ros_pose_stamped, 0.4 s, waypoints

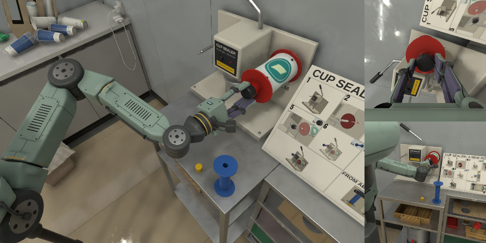R 875 -90 1015, 100 3 0, 1 -29 -96, 43. Base. Camera 509 -387 1446, 30 59 -75, 81 -58 -13
pose: {position: {x: 0.8748, y: -0.0897, z: 1.0147}, orientation: {x: -0.574, y: 0.411, z: -0.563, w: 0.429}}
gripper: {position: 0.0426}
base: {forward: 0.0000, left: 0.0000, turn_left: 0.000}

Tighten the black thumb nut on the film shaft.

pose: {position: {x: 0.8727, y: -0.0898, z: 1.0138}, orientation: {x: -0.690, y: 0.160, z: -0.683, w: 0.181}}
gripper: {position: 0.0569}
base: {forward: -0.0001, left: 0.0002, turn_left: 0.001}
